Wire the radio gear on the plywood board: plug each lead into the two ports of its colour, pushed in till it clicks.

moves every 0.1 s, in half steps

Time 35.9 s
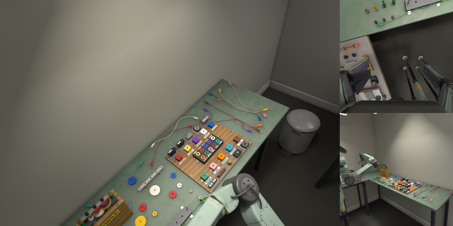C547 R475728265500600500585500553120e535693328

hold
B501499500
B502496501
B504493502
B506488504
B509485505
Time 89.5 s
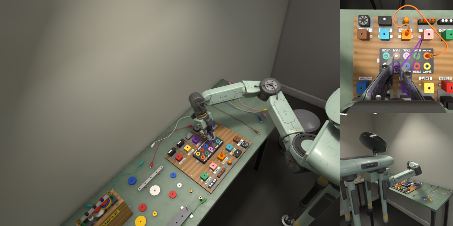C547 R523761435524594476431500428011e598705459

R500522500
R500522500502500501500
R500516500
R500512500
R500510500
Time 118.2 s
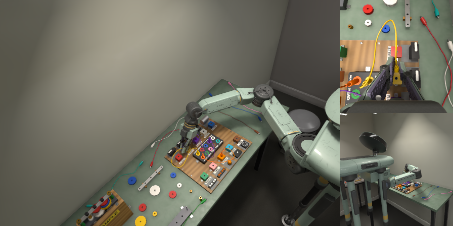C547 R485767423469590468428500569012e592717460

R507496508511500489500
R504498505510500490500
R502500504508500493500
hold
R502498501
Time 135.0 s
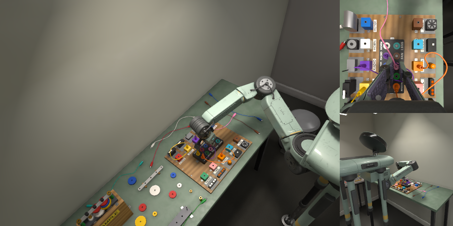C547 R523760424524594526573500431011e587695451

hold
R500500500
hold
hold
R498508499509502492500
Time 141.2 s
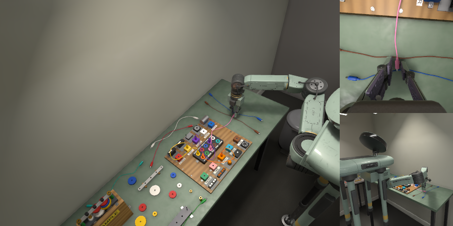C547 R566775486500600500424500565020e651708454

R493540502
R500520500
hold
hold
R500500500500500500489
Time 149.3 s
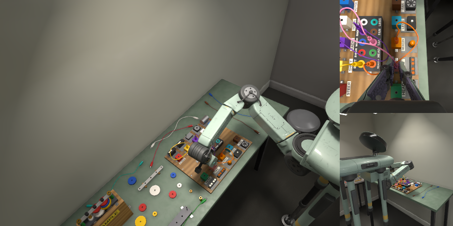C547 R522765397529591531572500431011e567697442

R500514500
R502518501
R502518501
R502522501
R500526503
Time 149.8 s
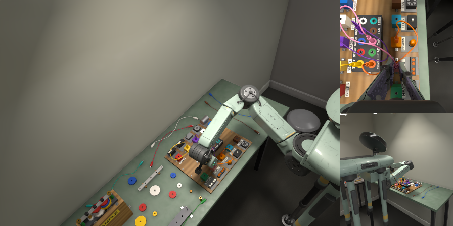C547 R522767397529591531572501431011e567698442

R502526504
hold
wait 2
R503520502
hold
R502512501
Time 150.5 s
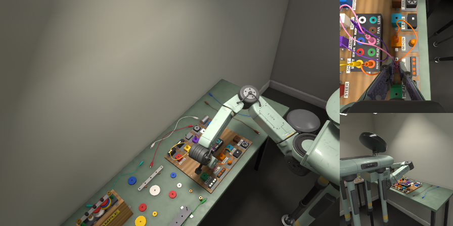C547 R522767397529591531572501431011e566698442

R500504500498500499510
R500500500498500499506
R500498500500500500500
hold
R500498500
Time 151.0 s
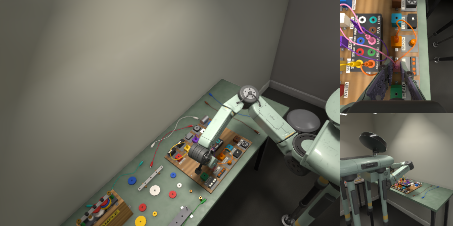C547 R522767397529591531572500431018e566698442

R500470500
R500432500499496502506
R500394500498486503500
R503376502494474505500
R524384521491466505500
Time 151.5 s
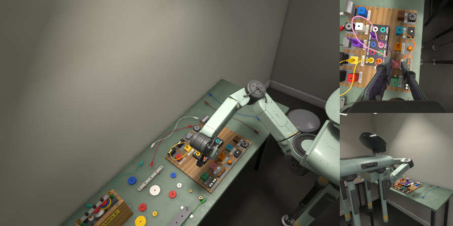C547 R522745397522592531580501440023e572690441

R553404549491460505500
R582444574489456504500
R598476586486454505500e647538571
R603496590486454505500e670540558
R604500591488454503500e689528530
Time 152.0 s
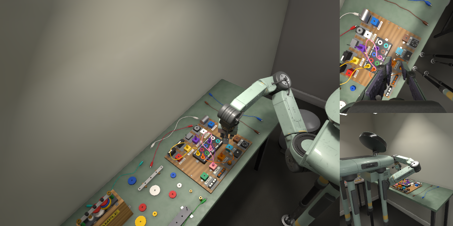C547 R544735417505596526597501476024e605694455

R606502592487452500500e699528507
R605502589486450499500e695532484
R606502592484450498500e690528460
R607500590485450496500e675520438
R604502588485452496500e646516429
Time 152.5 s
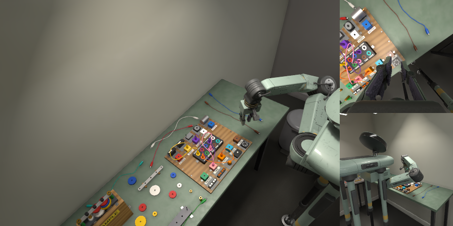C547 R572735440497599513598500519024e654701449

R601508586488454496500e619516428
R591538578489456494500e595514432
R577576564489458494500e569526450
R545604540491462493500e541526473
R519614517492466494500e518536496
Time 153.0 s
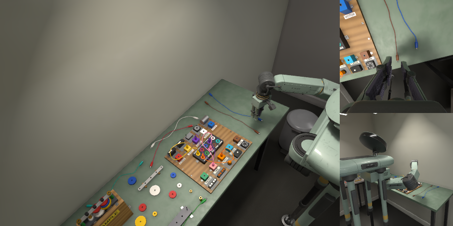C547 R590751456498600502585501553024e677707435

R503600502496478495500
R498580499500488497500
R498544499
hold
R500502500500500500500
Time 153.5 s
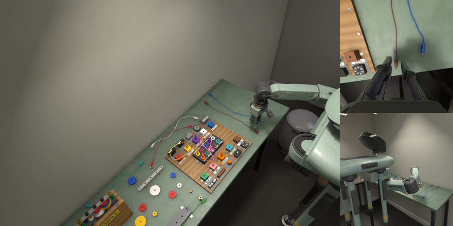C547 R590765456500600501580500559023e678714437

hold
R500502500500500500497
R505526491500500500497
R509558485
R508570486497500500500
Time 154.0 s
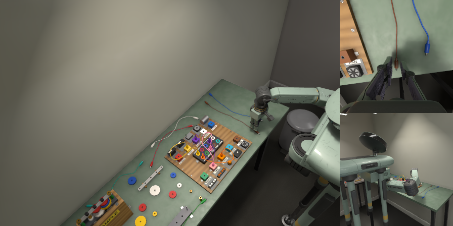C547 R591772454500600500580500560021e679717436

R505562494
R502540497
R501516498
hold
R499500502500500500489
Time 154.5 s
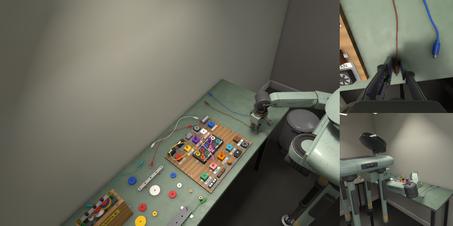C547 R592779453500600499580501559020e680722436

hold
R500500500
hold
hold
hold
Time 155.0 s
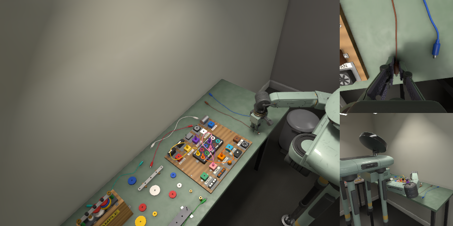C547 R592779453500600499580501559012e680722436

hold
hold
Re501530506
Re496558512
Re495574514
R500500500e490572513
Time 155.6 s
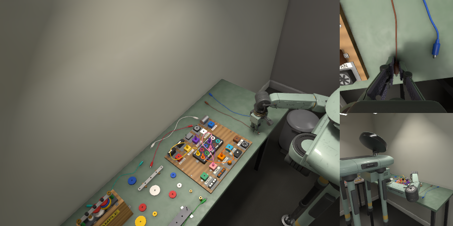C547 R592779453500600499580501559012e680732438

Re486568512
R500474500503502500500e482550514
R499438502504506501500e487504513
R500402500509524505500
R499374502518548509500
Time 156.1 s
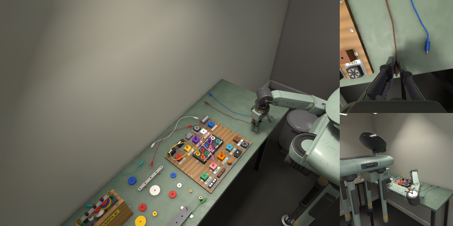C547 R591768454498600503584500553012e677737441

R496364499527568511500
R488360499533580510500
R460382487536586505500
R422418473538586499500
R400472466538586494500e344358548
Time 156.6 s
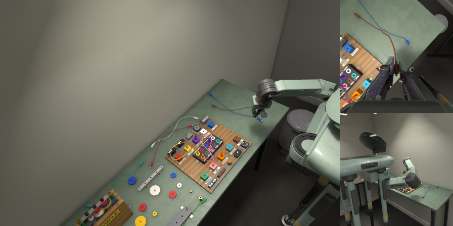C547 R583737451505595532599499488012e668701441

R400528466533580490500e312410560
R426576475529572489500e324438541
R461600485525566487500e356454520
R491598493517546491500
R500582500508524496500
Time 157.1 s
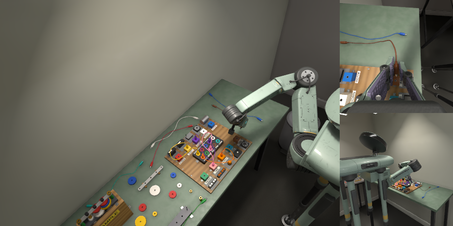C547 R568754445538582542575500434012e628686450

R502554501503510500500
R500522500
hold
hold
R500502500
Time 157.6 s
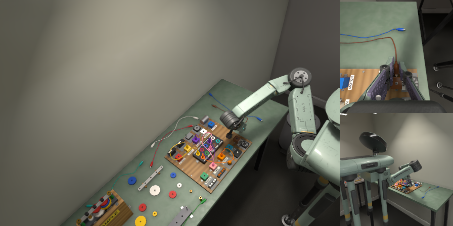C547 R568761446540582542572500431012e625688452

R501520498499498502500
R501538498496498502500
R500544500495500504500
R500538500495500504500
R495520496
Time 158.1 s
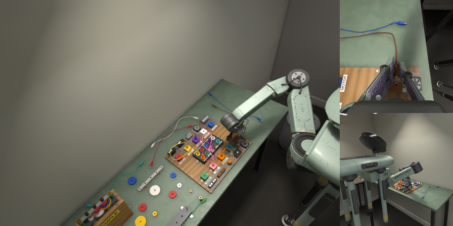C547 R568769445538584539572500431012e625692454

R493502492
R490492490498500503500
R492488491495500506500
R490488490493500509500
R491490493490500510500
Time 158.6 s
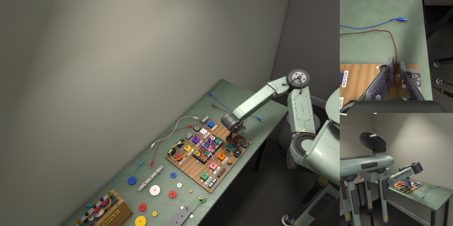C547 R567768444535586537573500431012e626692454

R492494491486500512500
R493498492485500513500
R494498495487500513500
R497498498489500511500
R498500499
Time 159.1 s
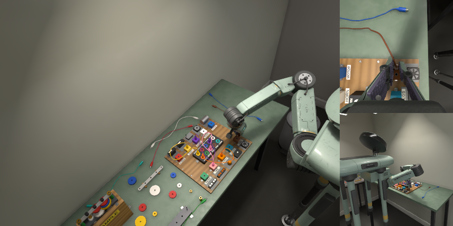C547 R565767442526593527573500431012e634696455

hold
R500496500
R502490501500500500494
R500474500499500502494
R495464494499500502494
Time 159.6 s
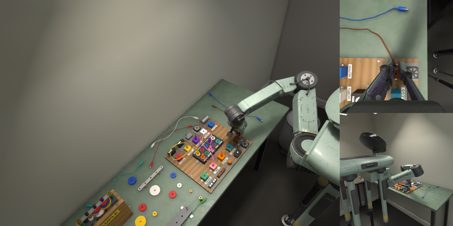C547 R565764442524593526573500431012e635696454

R487470485
R480486480
R485496486
hold
R500500500
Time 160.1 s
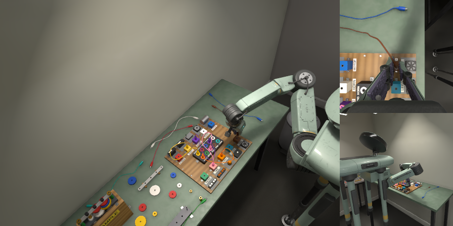C547 R562760439524594526573500431011e632693454

hold
hold
R497508498504500495500
R495516496509502492500
R495522496
